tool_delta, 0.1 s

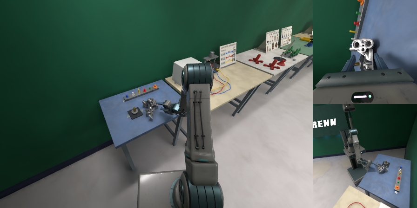R 28 643 628, -68 43 59, 48 87 -7, 57. Camera 1526, 0 70 71, 100 0 0

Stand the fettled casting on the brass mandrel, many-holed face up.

R494502505
